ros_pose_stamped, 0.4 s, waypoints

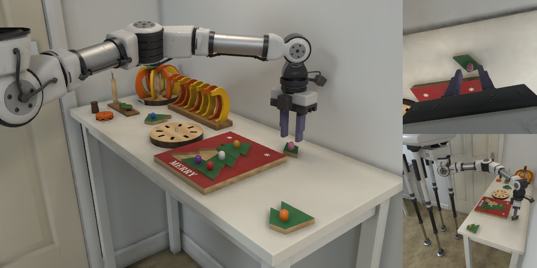R 884 17 54, 0 -1 -100, 26 -97 1, 36. Base. Camera 285 -759 450, 37 85 -38, 91 -42 -4
pose: {position: {x: 0.8841, y: 0.0165, z: 0.0539}, orientation: {x: 0.991, y: 0.132, z: 0.000, w: 0.004}}
gripper: {position: 0.0363}
base: {forward: 0.0000, left: 0.0000, turn_left: 0.000}

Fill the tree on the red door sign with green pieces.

pose: {position: {x: 0.8842, y: 0.0155, z: 0.0450}, orientation: {x: 0.991, y: 0.131, z: 0.000, w: 0.004}}
base: {forward: -0.0001, left: 0.0000, turn_left: 0.000}
